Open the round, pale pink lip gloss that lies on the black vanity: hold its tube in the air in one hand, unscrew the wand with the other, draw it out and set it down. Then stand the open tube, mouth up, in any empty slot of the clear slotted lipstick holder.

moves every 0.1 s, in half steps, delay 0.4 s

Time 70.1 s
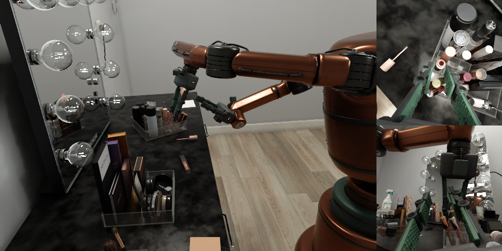C525 R513613551433443452459475588040e634607590 L481619543460587471441500581026e528551478

L502430501
L504426497
L507432483498502499500
L506444463498506499500
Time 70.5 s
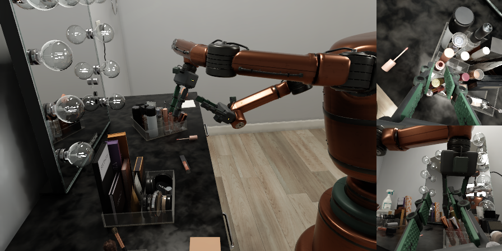C525 R513613551433443452459475588040e634607589 L481615543460587471441500581026e528549478

L507460431500512500500
L507476404501516498500
L506490381501520498500
L504500371499522497500
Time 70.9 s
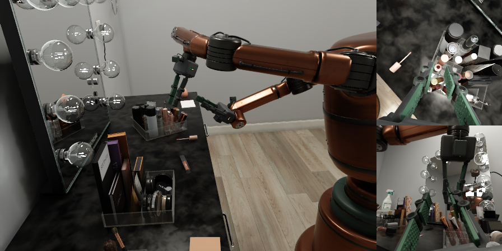C525 R513613552433443452459475588040e634607589 L482603542460587471442500581026e528543475

L502506368499522497500
L500510367499522497500
L496512367499522497500
L494516366499522497500
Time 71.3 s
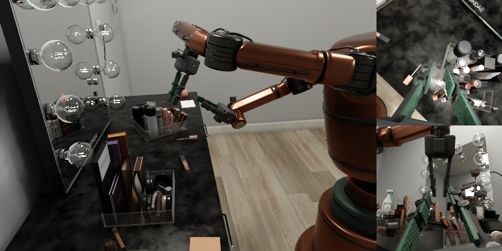C525 R513613551433443452459475588040e634607589 L482599525457587476451499587026e527540452

L489520366500522500500
L487522366500522500500
L482526366500522500500
L479528367498522499496
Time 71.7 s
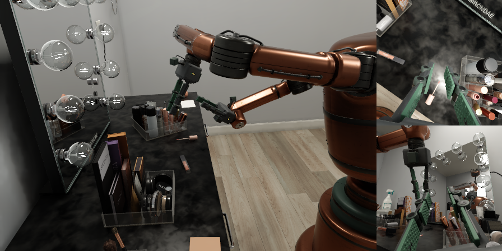C525 R513613551433443452459475588040e634607589 L482601501455587482464500593026e532538425

L478534366499522502500
L474536369499522502500
L473536375499522502500
L474534387499518502500
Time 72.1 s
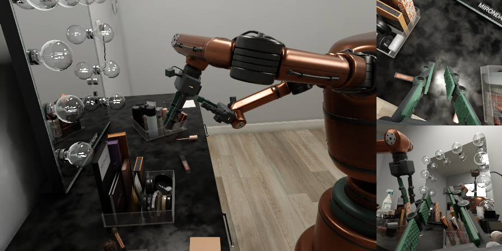C525 R513613551433443452459475588040e634607589 L479605478453587489477500597026e544535403

L479526415499514502500
L486518441499510502500
Le514502487
L498504487500502500500
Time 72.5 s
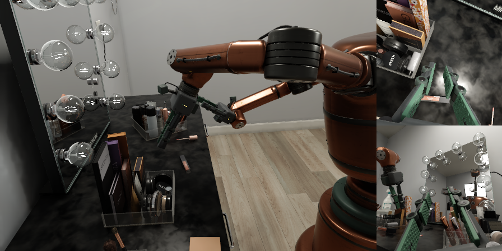C525 R513613551433443452459475588040e634607589 L475612455451587495490501600022e558530389

hold
hold
L502498501
hold
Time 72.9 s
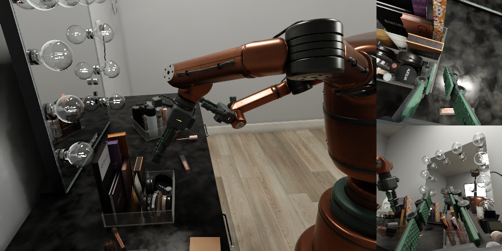C525 R513613551433443452459475588040e634607589 L473615445450586497496501600022e562530386

hold
L501498503
hold
L501498503
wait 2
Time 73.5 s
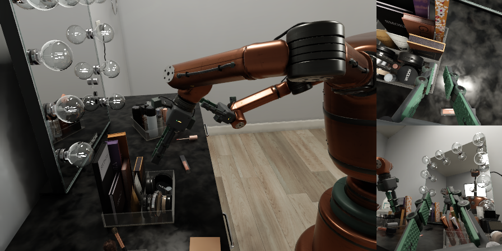C525 R513613551433443452459475588040e634607589 L473615445450587497496501600022e562530386

L500506500
L500514500
L497528501
L496536500
L496540500
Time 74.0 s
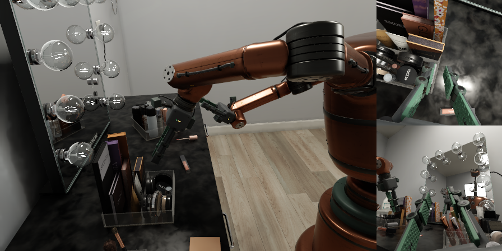C525 R513613551433443452459475588040e634607589 L472615445450587498496501600022e561530386

L497540501
L497536501
L500532500
L500524500
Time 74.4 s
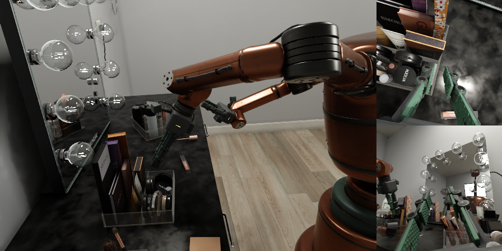C525 R513613551433443452459475588040e634607589 L472621445450587497496501600022e559531388

L500516500
hold
hold
hold
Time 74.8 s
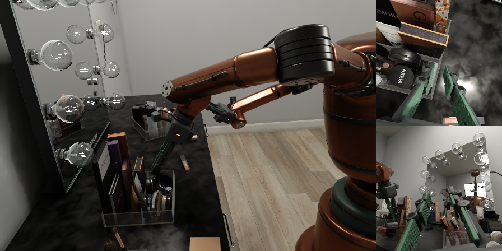C525 R513613551433443452459475588040e634607590 L471627445450587497496501600022e557532389

L502498501500500500478
hold
hold
hold
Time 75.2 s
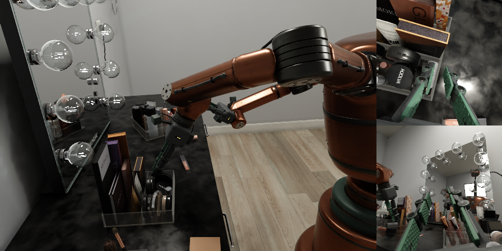C525 R513613551433443452459475588040e634607589 L471628445450587498496501600022e557532389

L500500500
hold
hold
hold
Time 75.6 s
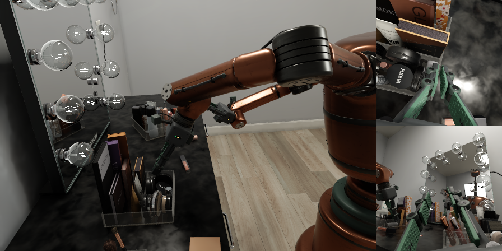C525 R513613551433443452459475588040e634607589 L471628445450587497496501600003e557532389

hold
hold
hold
L500498504
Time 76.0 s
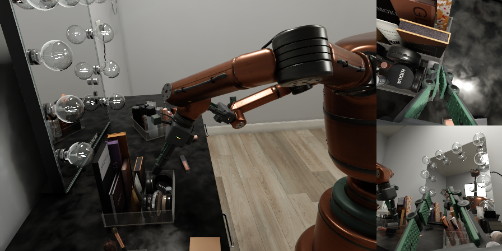C525 R513613551433443452459475588040e634607589 L471628445450587497496501600002e557532389

L499498511
L499498515
L496498520
L497498523
L494498529
L493498535
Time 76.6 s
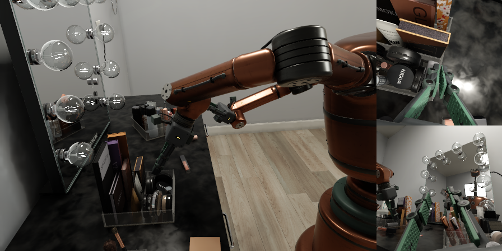C525 R513613551433443452459475588040e634607589 L471628446450587497496501600002e556532390

L493498539
L492498545
L493498548
L492498550
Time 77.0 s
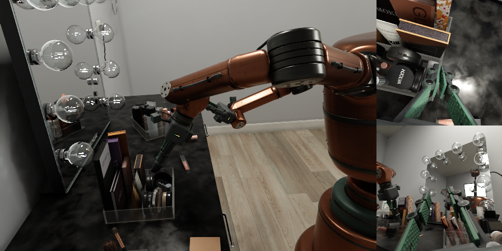C525 R513613551433443452459475588040e634607589 L470628449450587497495501600002e554533392

L492498550
L491498552
L493498553
L495498552
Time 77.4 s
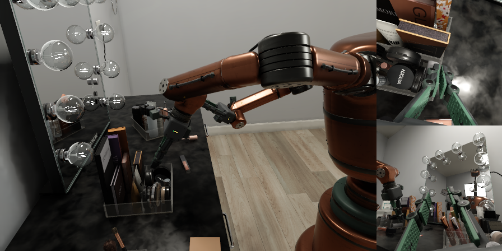C525 R513613551433443452459475588040e634607589 L468628457450587497495501600002e550535396

L496498550
L495498552
L495498552
L497498553
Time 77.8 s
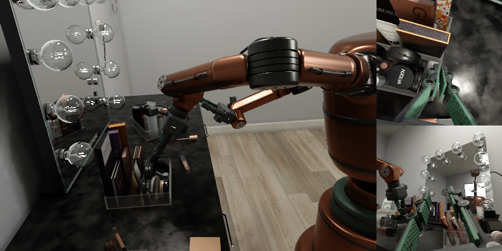C525 R513613551433443452459475588040e634607589 L467628465450587497495501600002e545538400

L500498552
L500498552
L500498552
L500498552e480506534
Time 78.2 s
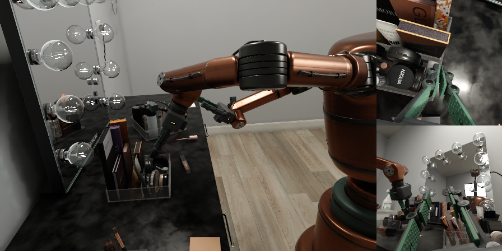C525 R513613551433443452459475588040e634607589 L466628473450587497495501600002e541540405

L499498554e481502535
L500498552
L499498549
L500498547
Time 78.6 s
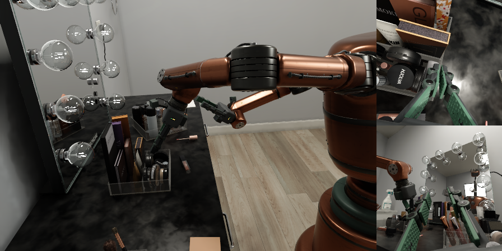C525 R513613551433443452459475588040e634607589 L466628481450587497495501600002e537542411

L500498543
L501498541
L499498536
L501498532
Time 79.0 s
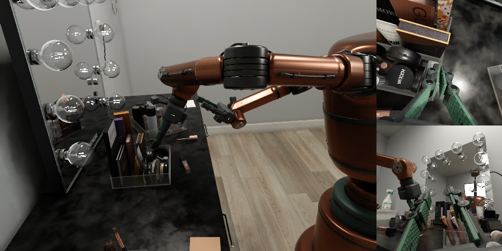C525 R513613551433443452459475588040e634607590 L465628489450587497495501600002e534543417

L500498525
L500498521
L502498514
L501498512
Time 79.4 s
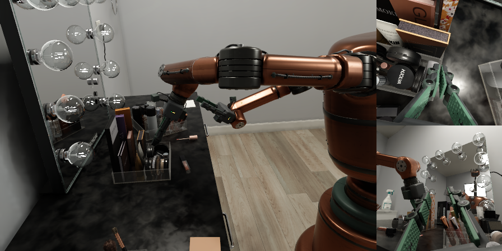C525 R513613551433443452459475588040e634607590 L465628495450587497495501600002e532544422

hold
hold
hold
L503498504500502500513
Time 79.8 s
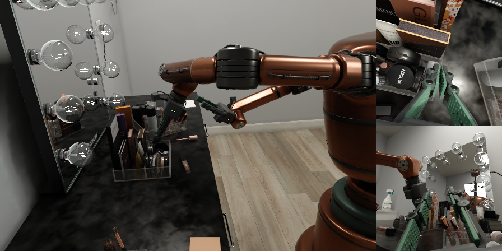C525 R513613551433443452459475588040e634607590 L465628497450587497495501600002e531545423

L502498501
L502494501
L501486498
L501472498
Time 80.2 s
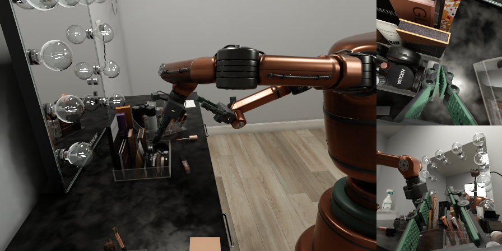C525 R513613551433443452459475588040e634607590 L465628498450587497495501600002e531545424

L503456499
L506440501
L511426501500500500531
L517412502
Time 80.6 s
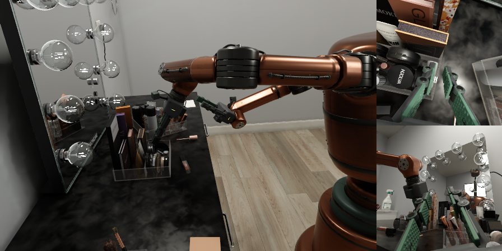C525 R513613551433443452459475588040e634607590 L465626498450587497496501600019e531544423

L522402500
L527396501
L527394501
L527400501
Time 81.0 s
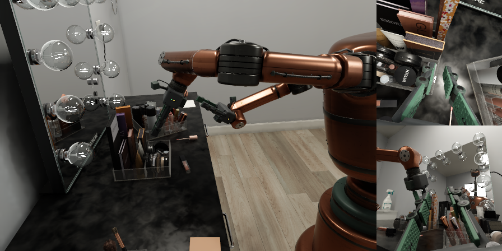C525 R513613551433443452459475588040e634607589 L467614498450587498496501600027e533540421

L525408500e512468495
L520428501e508476497
L513450500
L507476499
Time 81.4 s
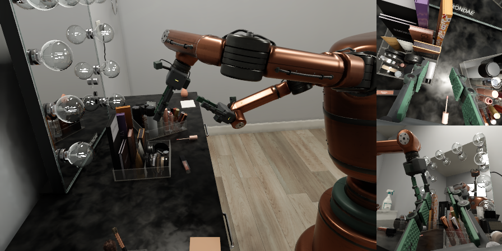C525 R513613551433443452459475588040e634607589 L471596498450587498496500600050e535536419

hold
hold
hold
hold
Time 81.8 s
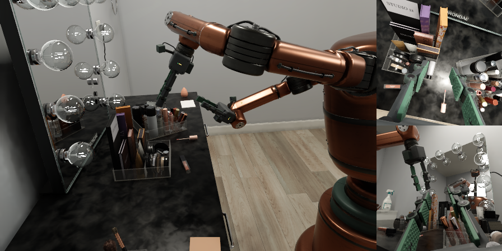C525 R513613551433443452459475588040e634607589 L474586498450587498496501600050e536532418

hold
hold
hold
hold
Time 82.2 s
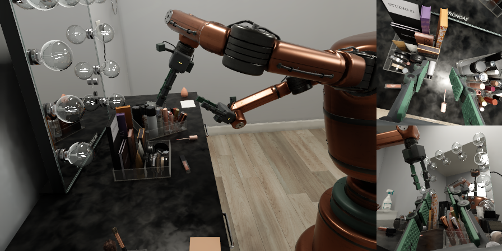C525 R513613551433443452459475588040e634607589 L474586498450587497496501600050e536532418

hold
hold
hold
hold
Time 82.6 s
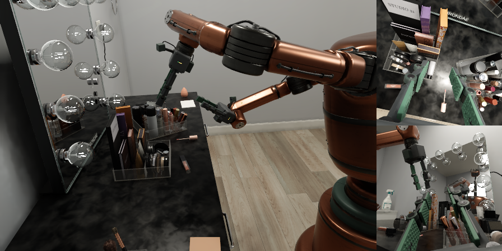C525 R513613551433443452459475588040e634607589 L474586498450587497496501600050e536532418

done
